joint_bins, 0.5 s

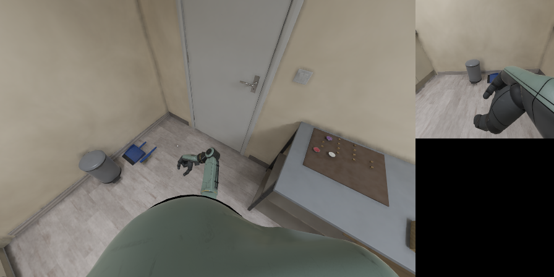R joints 26 12 76 52 -88 -37, 541 -2 768, -25 59 -77, 92 39 0, 26, tips 19 25 149, 19 88 150, 8 53 89, -13 48 80. Torso joints 661. Base. Head -20 52. Camera 100 -26 1635, 58 -21 -79, -34 -94 0

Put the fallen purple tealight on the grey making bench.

128 128 128 128 128 128 58 128 128 128 128 128 128 128 128 128 128 128 128 128 246 128 128 128 128
